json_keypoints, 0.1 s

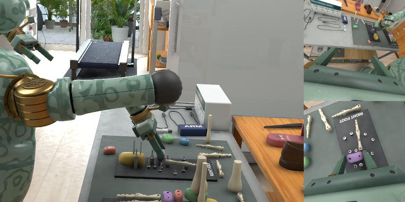R 520 -279 68, 33 -40 -85, -78 -63 -1, 50. L 462 284 278, 37 -73 -57, -86 -51 9, 110. Base. Camera -525 -1144 635, 72 63 -28, 67 -74 6
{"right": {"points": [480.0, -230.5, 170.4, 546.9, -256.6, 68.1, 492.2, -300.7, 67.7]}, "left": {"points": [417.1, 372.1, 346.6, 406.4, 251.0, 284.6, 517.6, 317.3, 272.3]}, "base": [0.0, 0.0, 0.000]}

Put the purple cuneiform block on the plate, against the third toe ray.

{"right": {"points": [479.5, -229.9, 164.0, 544.1, -257.8, 61.7, 494.4, -298.0, 61.2]}, "left": {"points": [416.9, 372.0, 346.6, 406.3, 250.9, 284.6, 517.4, 317.2, 272.4]}}
